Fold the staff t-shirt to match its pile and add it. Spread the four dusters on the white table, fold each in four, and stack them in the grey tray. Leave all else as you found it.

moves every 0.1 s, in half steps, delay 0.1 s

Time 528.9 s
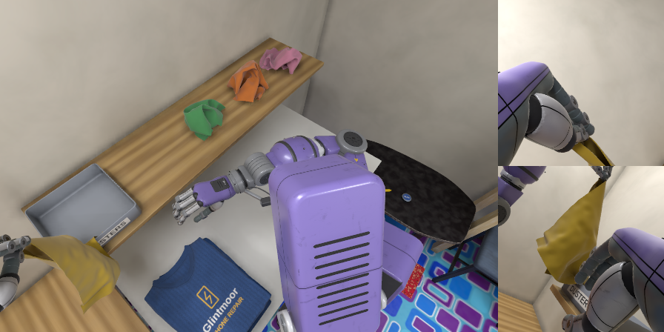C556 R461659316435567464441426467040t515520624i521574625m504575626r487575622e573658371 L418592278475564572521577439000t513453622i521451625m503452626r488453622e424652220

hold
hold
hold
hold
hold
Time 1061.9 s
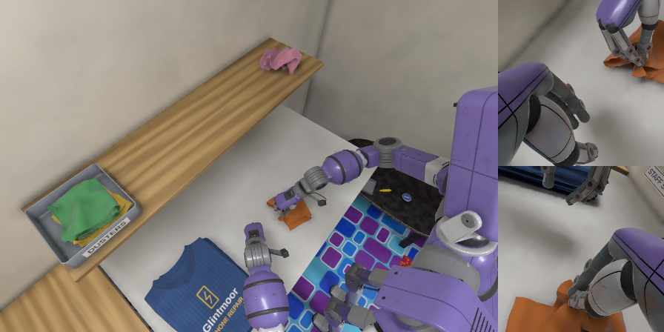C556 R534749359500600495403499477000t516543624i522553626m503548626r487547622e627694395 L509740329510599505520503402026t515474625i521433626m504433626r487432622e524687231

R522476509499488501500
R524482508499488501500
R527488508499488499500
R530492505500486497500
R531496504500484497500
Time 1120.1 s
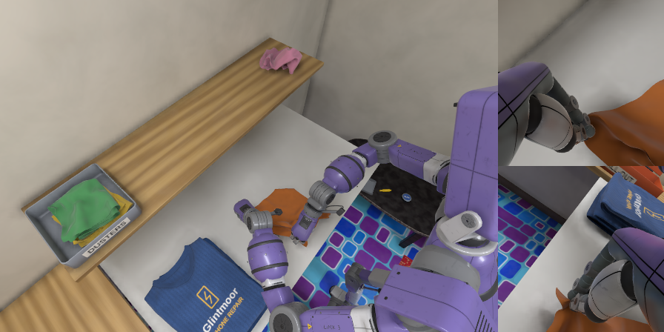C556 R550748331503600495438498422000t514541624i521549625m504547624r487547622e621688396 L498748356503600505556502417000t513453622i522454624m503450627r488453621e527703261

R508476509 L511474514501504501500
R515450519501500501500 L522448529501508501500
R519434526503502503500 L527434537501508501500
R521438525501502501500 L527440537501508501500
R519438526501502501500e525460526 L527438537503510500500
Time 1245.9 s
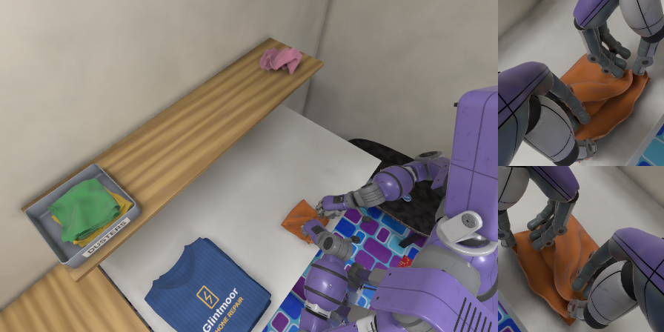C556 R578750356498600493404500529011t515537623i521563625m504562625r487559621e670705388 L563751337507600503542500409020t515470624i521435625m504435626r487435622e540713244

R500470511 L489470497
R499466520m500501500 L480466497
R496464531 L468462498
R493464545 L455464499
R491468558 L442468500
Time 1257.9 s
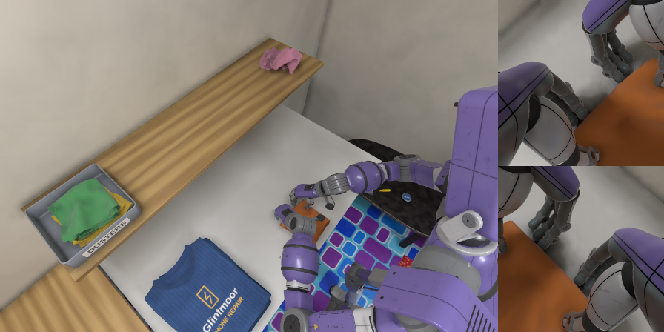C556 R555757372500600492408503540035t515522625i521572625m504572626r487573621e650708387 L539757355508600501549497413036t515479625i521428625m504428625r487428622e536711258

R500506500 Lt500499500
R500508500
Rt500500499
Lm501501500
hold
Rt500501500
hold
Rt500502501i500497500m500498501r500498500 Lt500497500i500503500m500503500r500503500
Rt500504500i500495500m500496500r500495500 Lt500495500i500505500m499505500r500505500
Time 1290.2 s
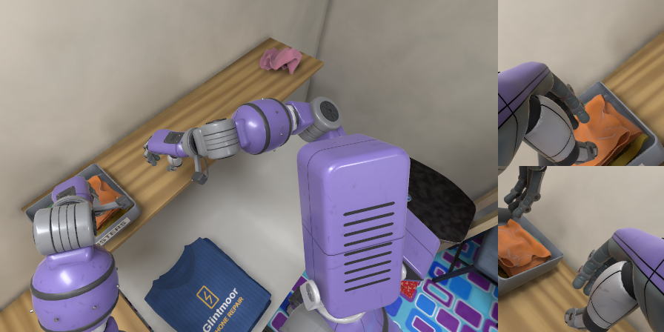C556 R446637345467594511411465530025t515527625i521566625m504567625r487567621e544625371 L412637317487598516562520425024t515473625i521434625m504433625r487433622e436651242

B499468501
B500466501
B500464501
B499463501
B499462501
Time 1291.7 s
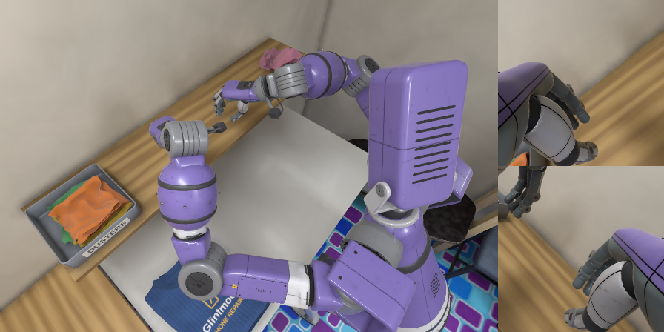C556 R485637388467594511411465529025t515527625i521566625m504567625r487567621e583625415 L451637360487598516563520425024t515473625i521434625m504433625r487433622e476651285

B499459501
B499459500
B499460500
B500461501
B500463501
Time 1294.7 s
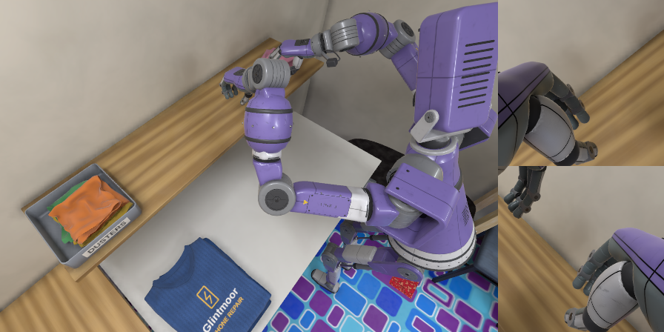C556 R525637434467594511411465529025t515527625i521567625m504567625r487567621e623625462 L492637406487598516564520426024t515473625i521434625m504433625r487433622e517651331

R556496565499508496500t500494500m500506500 L541496543501506501500
R562496571499508496500e566506526 L545498548501508501500m500497500
R562496571499510496500 L545498548500508500500
R563496572499510496500 L545498548500508500500
R562496571499508496500 L545494548501508501500
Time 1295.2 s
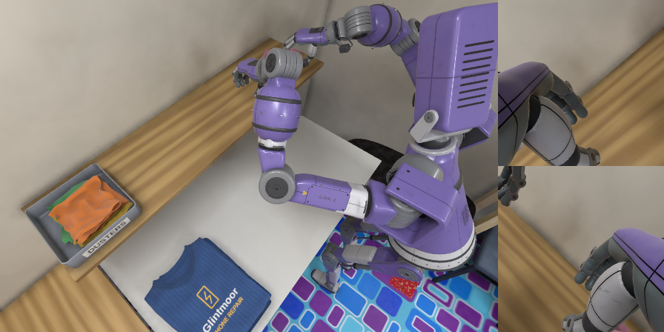C556 R539636451470595512412468535040t514520625i521574625m504574625r487575621e638627468 L502637417487598517559521422040t515481625i521426626m504426625r487425622e518650339

R562498571499508496500 L544498546501508501500
R560498569499510496500e562508510 L544498546501508501500
R562498571499510496500 L545496548501508499500
R563496572497510497500 L545496548501508499500
R563498572497510497500 L545498548501508501500
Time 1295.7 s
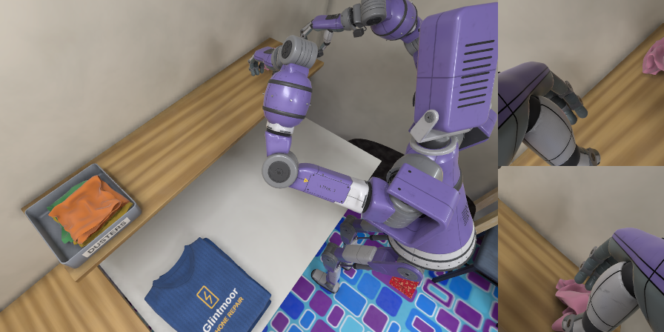C556 R555635469474596513414471543040t514519625i521574625m504574625r487575621e654630472 L514635429488597519553523418040t515481625i521426626m504426625r487425622e521648349

R563496572499510496500 L545496548501510501500
R562496571499508496500 L545496548501508501500
R561496567499508496500 L543498545501508501500
R551498556500508497500e535504497 L536498538501506501500
R536498541500506497500 L525498526501504499500
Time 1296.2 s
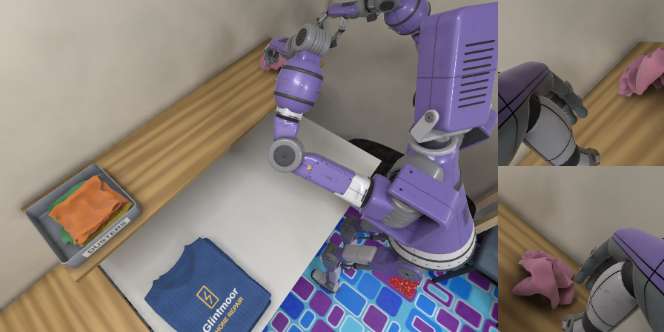C556 R572635487478597513417475550040t514519625i521574625m504574625r487575621e666635472 L525635441488597521546524415040t515481625i521426626m504426625r487425622e526646359

R518498522 L514498514501502499500
hold
hold
R500498500
hold
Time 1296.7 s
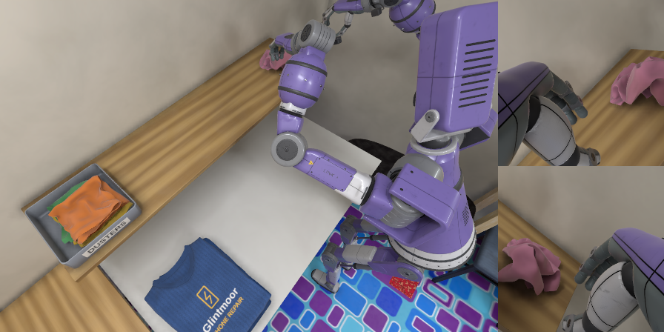C556 R577634493480597513418476552040t515519625i521574625m504574625r487575621e670635472 L529635445489597521545524414040t515481625i521426626m504426625r487425622e528645362

R500500500
L499500499
hold
hold
hold
R490506504499498501500t500504500i500496500m500496500r500496500 L501506521501500499500e504496507
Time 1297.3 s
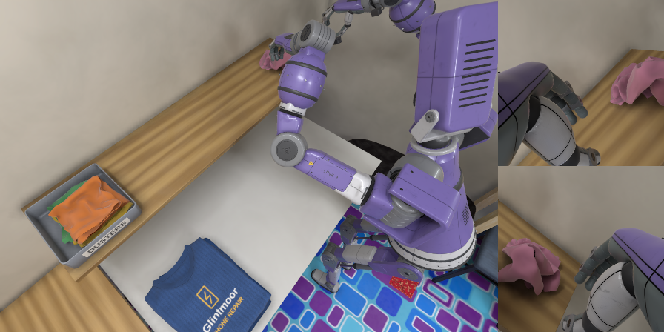C556 R577634493480597513418476552040t515519625i521574625m504574625r487575621e670635472 L529634445489597521545524414040t515481625i521426626m504426625r487425622e527645362

R479514507494498503500t501511498i500495499m500498499 L503512544503500497500e510488516
R466526510493496504500t500503500i500499500m500499500r500499500 L505522572506498494500e518490527
R460532513491494505500t501506499i500498500m500499500r500499500 L505526586507496493500e526494539
R459538515491494505500t501514496i500492498m500495499r500499500 L503530588509496492500
R459538512490494507500t500499500i500500501m500500501 L502532581510496493500
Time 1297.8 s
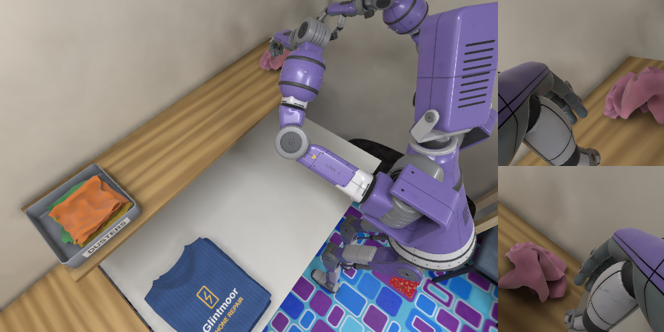C556 R571639494477597508417476551031t515526624i521571625m504572625r487572621e666637473 L530638458492597524547525415040t515481625i521426626m504426625r487425622e531643367

R463536510490492507500t499493502i500502501m500500501 L501534568510496493500
R467540509491492505500t499489502m500501501 L498536559509496495500
R470540506t500495501e489508503 L497538549504496496500
R473542504499498501500 L497542544
R474540502 L498540535503498500500
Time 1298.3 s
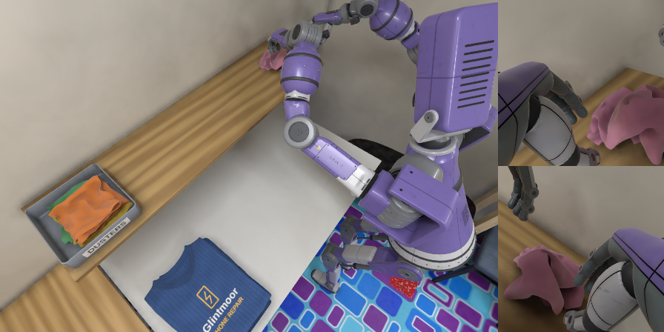C556 R561649497473596499415476548032t515524624i521570626m504571625r487571621e662641474 L530647475497595530551527418040t515481625i521426626m504425625r487425622e538646377

R477542502500498500500 L496542531e508510509
R483534502 L495536521501498501500e503504503
R490526501 L496526510500498500500e499502499
R494514500 L498514504e499502499
L499504501
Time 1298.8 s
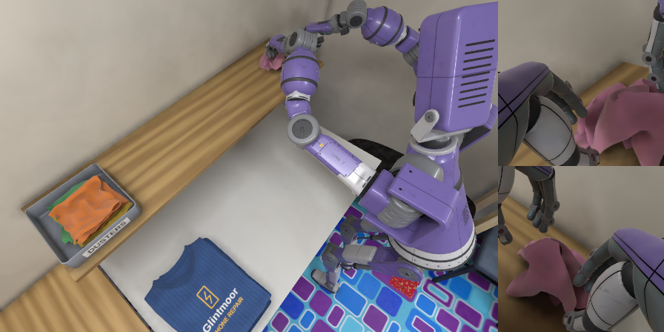C556 R556658497472596499415476547032t515523625i521570626m504571625r487571621e660644474 L529656482497595530552527419040t515481625i521426626m504425625r487425622e540648379

R500498500
hold
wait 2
R497504500 L501504501
R497510500 L501510504
R494516500 L501516507
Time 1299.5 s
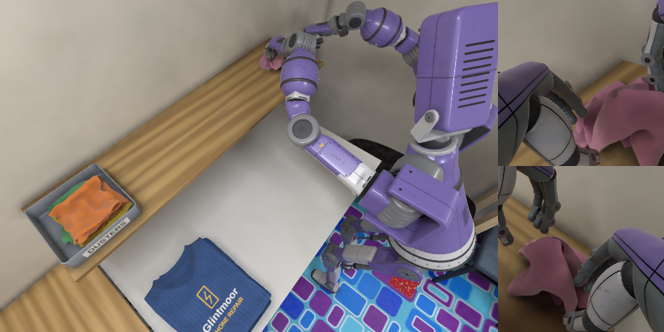C556 R556659497472596499415476547032t515523625i521570626m504571625r487571621e659644474 L529657483497595530552528419040t515481625i521426626m504425625r487425622e540648379

R496518501 L500520508e500502500
R494520500 L501522510e500498500
R494522500 L500520508e500498500
R492520500501500501500 L501520510e501500501
R493520501 L501522510e501500501
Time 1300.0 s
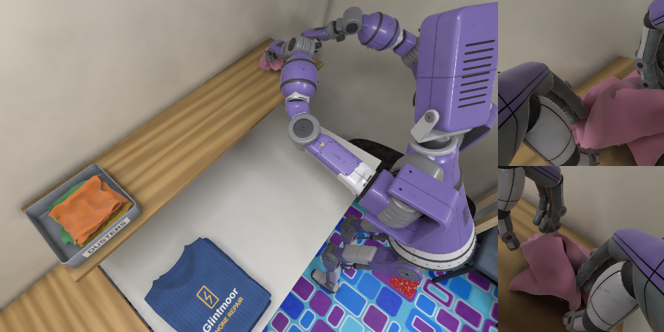C556 R554664497472596499415476547032t515523625i521570626m504571625r487571621e659646474 L529663485497595530552528419040t515481625i521426626m504425625r487425622e541649379

R494518500 L500518508e501498501
R497512500 L500510506e501494501
L500506503
hold
hold
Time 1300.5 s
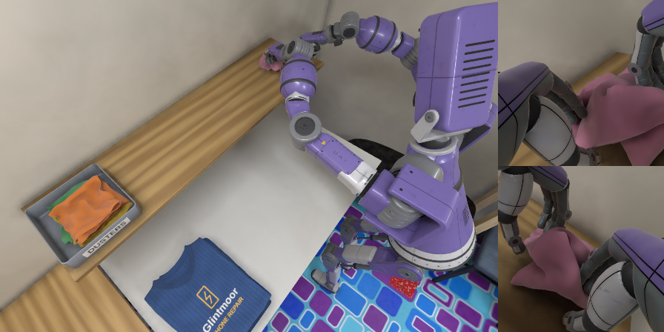C556 R553667497472596499415475547032t515523625i521570626m504571625r487571621e659647475 L529666487497595530552528419040t515481625i521426626m504425625r487425622e541648380

Rt500506500i500494500m500495500r500496500 Lt500493500i500505500m500505500r500505500
hold
Rt500506500i500494500m500495500r500496500 Li500505500m500505500r500505500
Rt500505500i500494500m500494500r500496500 Lt500494500i500506500m500505500r500505500
Rt500504500i500494500m500495500r500496500 Lt500495500i500506500m500505500r500505500
Rt500505500i500494500m500494500r500496500 Lt500495500i500506500m500505500r500505500
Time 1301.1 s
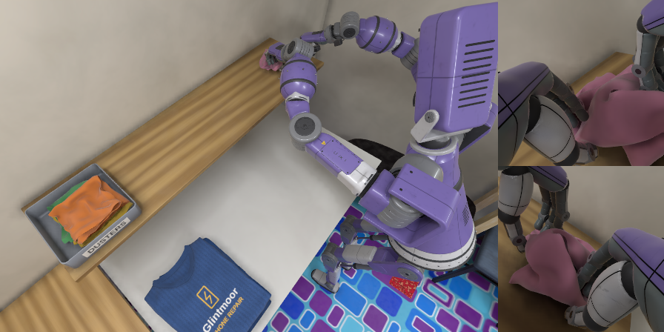C556 R553667497472596499415475547019t515530625i521563626m504564626r487566621e659647475 L529666486497595530552528419026t515473625i521432626m504432625r487431622e541649380

Rt500505500i500494500m500494500r500496500 Lt500495500i500506500m500505500r500505500
Rt500505500i500494500m500494500r500496500 Lt500495500i500506500m500505500r500505500
Rt500505500i500493500m500494500r500495500 Lt500495500i500506500m500505500r500505500
Rt500505499i500493499m500494499r500495500 Lt500494500i500506500m500505500r500505500
Rt500505499i500492498m500494499r500495500 Lt500494500i500507500m500505500r500505500
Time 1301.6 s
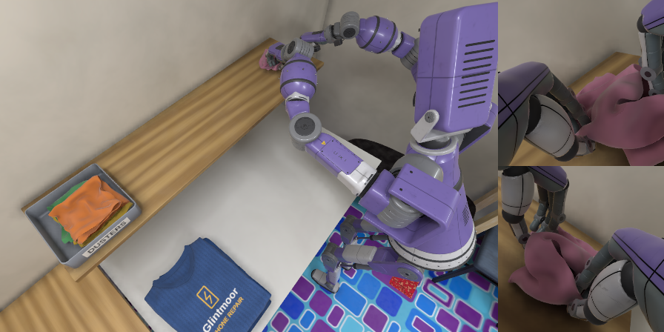C556 R553667497472596500415475547003t515537625i521554626m504555626r487559621e659647475 L529666486497595530552528419010t515466625i521441626m504440625r487439622e541649380

Rt500506500m500494500r500495500 Lt500494500i500507500m500505500r500506500
Rt500502499r500495500 Lt500494500i500507499m500506500r500506500
Rt501512496i499491497m501496498r500492500 Lt500492499i500508498m500506500r500506500
Rt503530487i497481492m501490494 Lm500506500r500506500
Rt506545476i496474486m501487492 Lt500496499i499505499m500507499r500505500
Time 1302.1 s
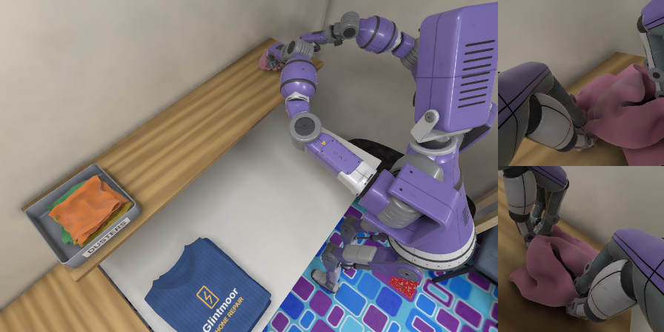C556 R553667497472596500415475547000t515535625i522551626m504550627r487551622e659647475 L529666486497595530552528419000t515462626i522447627m504447626r487448622e541649380

Rt506548472i495472484m501485491 Lt502478492i498514495m501507496
Rm501485491 Lt504461482i497523490m501511493
Lt507450471i496529484m501514491
hold
Lm501513492
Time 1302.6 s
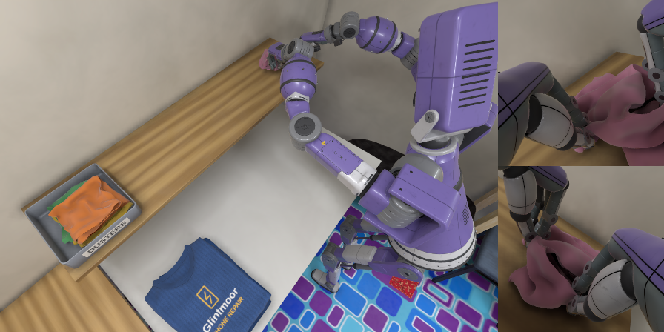C556 R553667497472596500415475547000t516537625i522551626m505551626r487547621e659647475 L529666486497595530552528419000t515461626i522448626m504450626r487453622e541649380

hold
hold
R500490500 L501490499
R500478500 L500478497e500480497
R503462500 L503464494e499466496
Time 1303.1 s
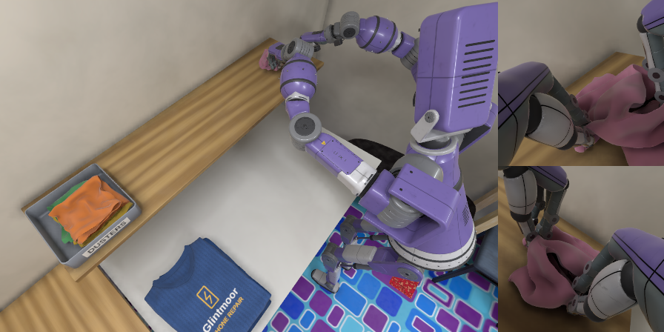C556 R553667497472596499415475547000t516537625i522551626m505551626r487547621e659647475 L529665486497595530553527419000t515460626i522448626m505449626r487453622e541648380

R506454500 L502456493e500464494
R506452500 L503450489500498500500
R506448500501500501500 L503448489501498501500
R507452499504500502500 L503454486501496504500
R508452500506502503500 L506454483501494504500
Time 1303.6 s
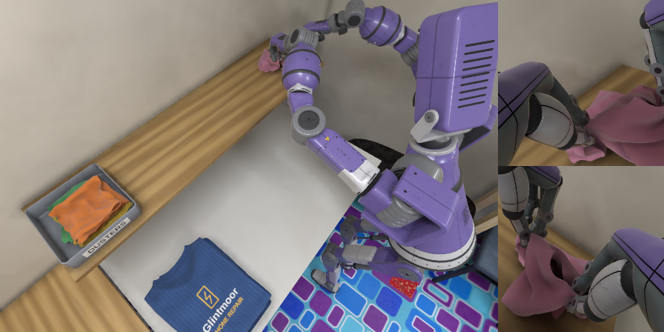C556 R554656497472596500415475547000t516537625i522551626m505551626r487547621e658643474 L530654484496595531553528420000t515460626i522448626m505449626r487453622e541640378

R511454500506504506500 L508454479503494506500
R513454499506504506500 L509454478503494506500
R514454500506504506500 L509456475503494506500
R514454500506502506500 L509456475503494503500
R513466499506502503500e510486499 L506466478503494503500
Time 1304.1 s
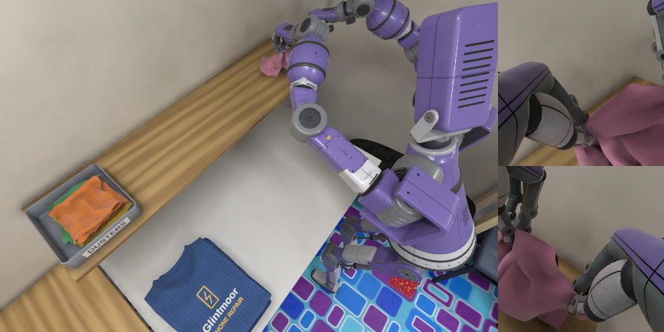C556 R557643498468594505418469547000t516537625i522551626m505551626r487547621e659640474 L532642479490594533556533424000t515460626i522448626m505449626r487453622e540635375

R510476499504502502500e507488496 L506474483
R506488500e504494499 L504490490
Re504498499 L500498497
hold
hold
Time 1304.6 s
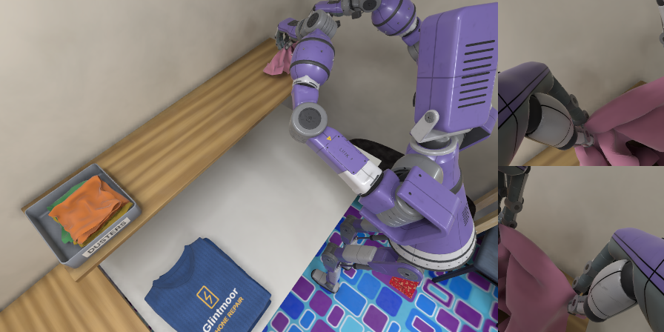C556 R559638498466594508419466548000t516538625i522551626m505551626r487547621e660638473 L533637475488593534557534426000t515460626i522448626m505449626r487453622e539632373

R500500500
hold
hold
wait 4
R500486489501500501500 L500488489501500501500
R499472476501500504500 L501472475501500504500
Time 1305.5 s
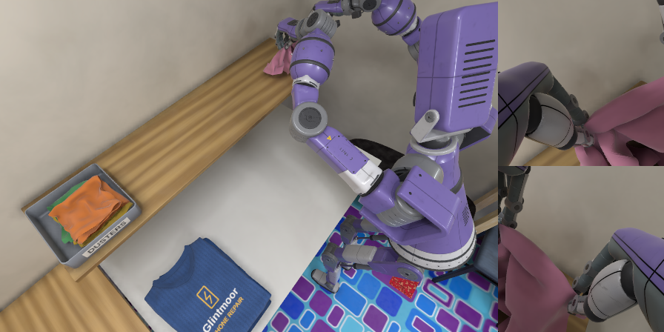C556 R559638498466594508419466548000t516538625i522551626m505551626r487547621e660637473 L533637475488593533557534425000t515460626i522448626m505449626r487453622e539632373

R497456459503500506500 L501456458503500506500
R496448446504500504500e497490497 L503448445504500504500e480474461
R496446438504502504500e492474494 L502448438504498504500e477474456
R495456436504502504500e493472493 L502456435504498504500e476480454
R495462436 L502462435504500504500
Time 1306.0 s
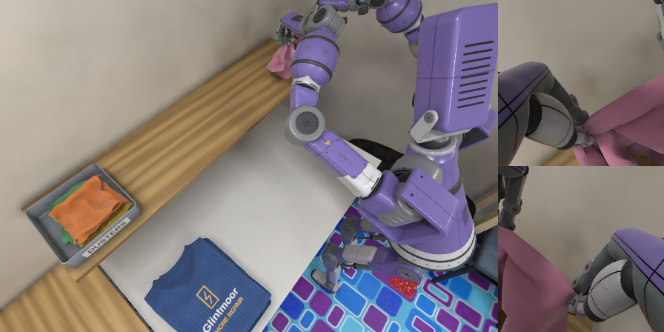C556 R558628487462592511420462547000t516538625i522551626m505551626r487547621e659634472 L533627465484592536556538427000t515460626i522448626m505449626r487453622e534628365

R493476435503500503500 L499476432500500503500
R493476432 L499480429
R493480429501500499500 L498484425499500501500
R492484428 L498488422
R490488429501500499500 L498490425497500500500
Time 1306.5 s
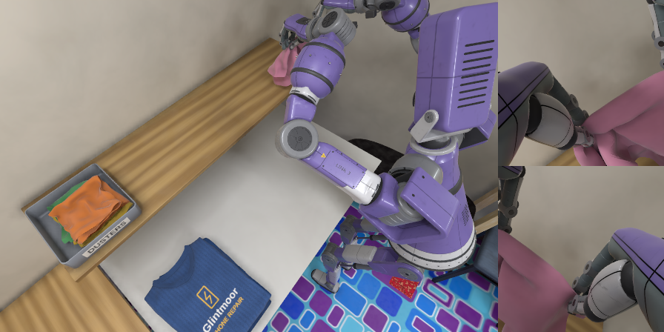C556 R557620470460591514422459547000t516538625i522551626m505551626r487547621e656627471 L533620447481591538555542428000t515460626i522448626m505449626r487453622e527626352

R492494439 L497494436
R494496456 L500496453497500500500e491494464
R498500477 L501500475
hold
hold
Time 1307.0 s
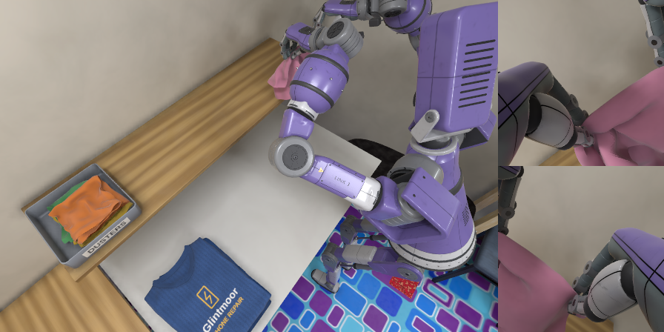C556 R555618457461591515422459546000t516538625i522551626m505551626r487547621e651623469 L532618432481591537555541427000t515460626i522448626m505449626r487453622e524626342

hold
hold
hold
hold
hold
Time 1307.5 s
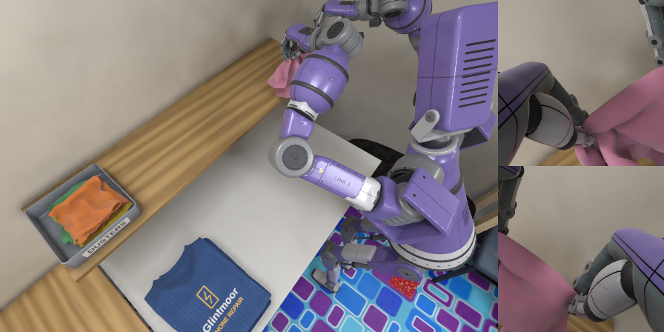C556 R555618457461591514421459546000t516538625i522551626m505551626r487547621e651623469 L532618432481591536555541427000t515460626i522448626m505449626r487453622e523626342

B499501500
B497505500
B494511500
R499498496 L499498496 B490516499
B487521499
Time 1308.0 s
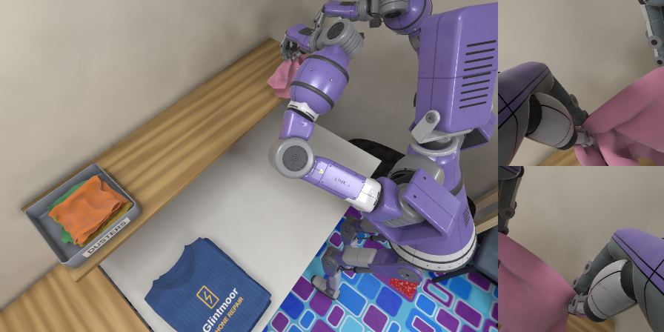C556 R555618455461591514421459546000t515538625i522551626m505551626r487547621e651623467 L532619431481591536555540427000t515460626i522448626m505449626r487453622e523626340

B484525499
B482529500
B480533499
B478535499
B476538499
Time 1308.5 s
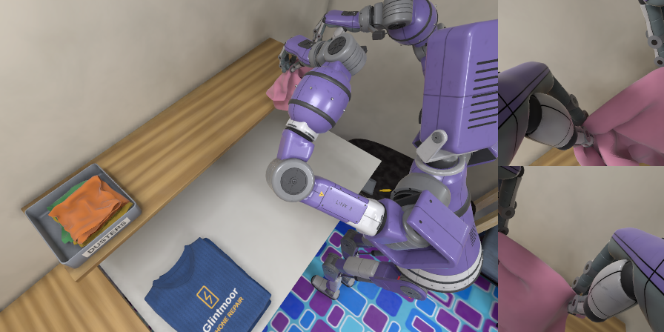C556 R553618439461591514422459547000t515538625i522551626m505551626r487547621e649623451 L530618415481591536555540427000t515460626i522448626m505449626r487453622e521626324

B476538499
B477538499
B476539499
B477538499
B478535499
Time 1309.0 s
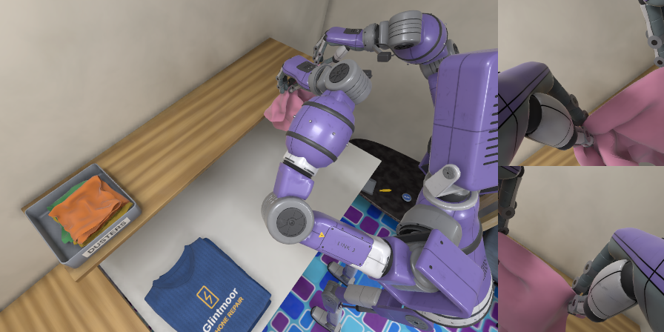C556 R550618417461591514422459547000t515538625i522551626m505551626r487547621e646623428 L527618393481591536555540427000t515460626i522448626m505449626r487453622e518626302

B480533499
B482529500
B484526500
B486522499
B489517499
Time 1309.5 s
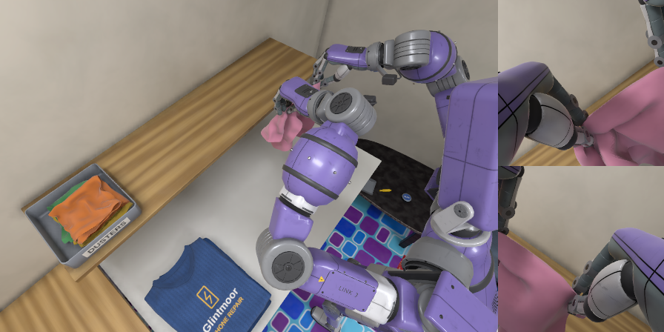C556 R547618397461591515422459547000t515538625i522551626m505551626r487547621e643623409 L524618373481591536555541427000t515460626i522448626m505449626r487453622e515626283

B493511500
B496506500
hold
hold
hold
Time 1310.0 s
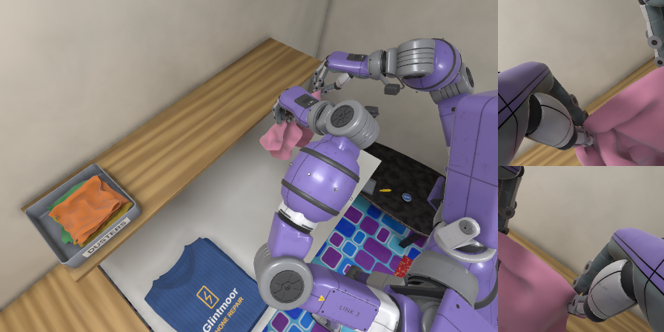C556 R546618391461591515422459547000t515538625i522551626m505551626r487547621e642623402 L523618367481591537555541427000t515460626i522448626m505449626r487453622e514626277

hold
hold
hold
hold
hold
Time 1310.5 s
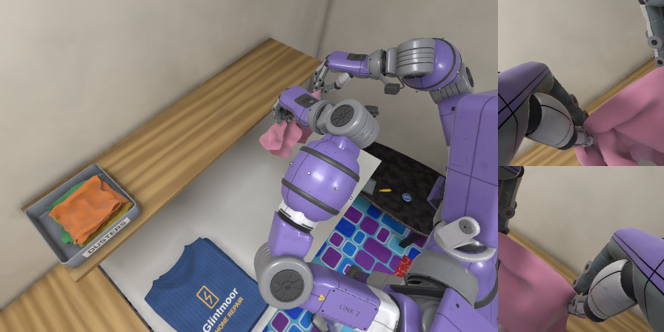C556 R546618391461591515422459547000t515538625i522551626m505551626r487547621e642623403 L523618367481591536555541427000t515460626i522448626m505449626r487453622e514626277

hold
hold
hold
hold
hold
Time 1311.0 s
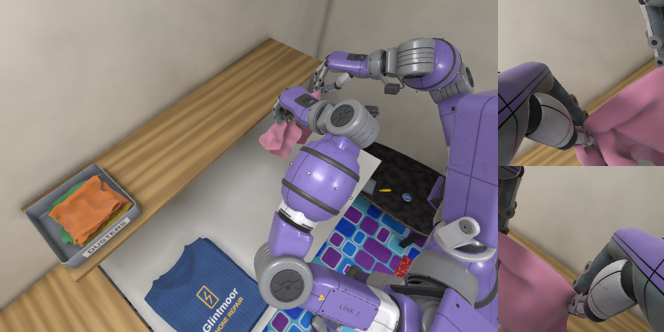C556 R546618391461591515422459547000t515538625i522551626m505551626r487547621e642623403 L523618367481591536555541427000t515460626i522448626m505449626r487453622e514626277

hold
hold
hold
hold
hold
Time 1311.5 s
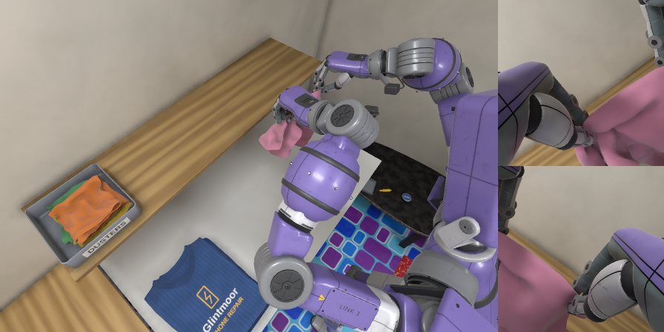C556 R546618391461591515422459547000t515538625i522551626m505551626r487547621e642623403 L523618367481591536555541427000t515460626i522448626m505449626r487453622e514626277

hold
hold
hold
hold
hold
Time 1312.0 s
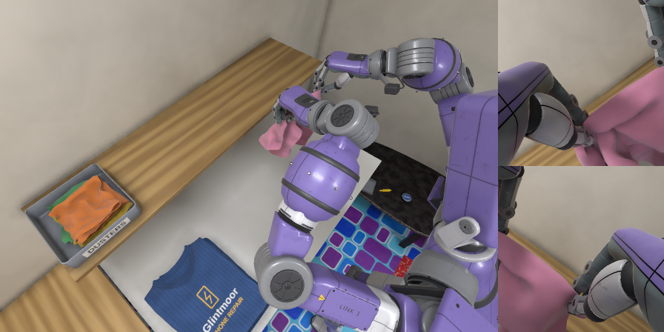C556 R546618391461591515422459547000t515538625i522551626m505551626r487547621e642623403 L523618367481591536555541427000t515460626i522448626m505449626r487453622e514626277

hold
hold
hold
hold
hold
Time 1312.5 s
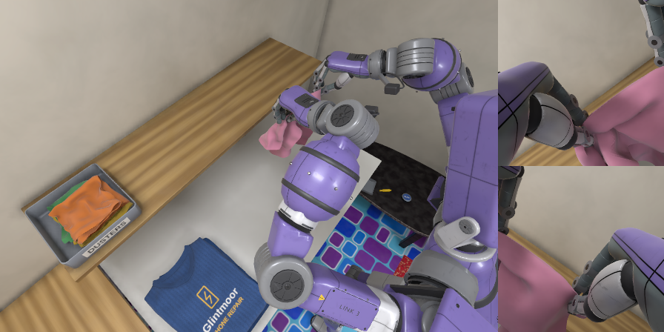C556 R546618391461591515422459547000t515538625i522551626m505551626r487547621e642623403 L523618367481591536555541427000t515460626i522448626m505449626r487453622e514626277

hold
hold
hold
hold
hold
hold
